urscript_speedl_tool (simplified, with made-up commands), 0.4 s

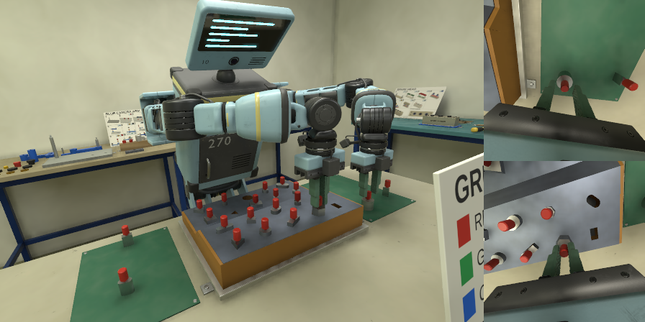R 168 274 533, 0 100 0, 90 0 44, 15. L 354 319 658, 0 100 1, 92 -1 38, 34. Base. Camera 378, -2 29 96, 100 7 0

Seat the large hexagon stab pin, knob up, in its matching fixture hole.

right: speedl(in_tool([0.000, 0.000, 0.024, 0.00, 0.00, 0.00]), a=5)
right: rq_move(229)
left: speedl(in_tool([-0.001, 0.000, 0.023, 0.00, 0.00, 0.00]), a=5)
left: rq_move(175)
set_base([0.000, 0.000, 0.000])
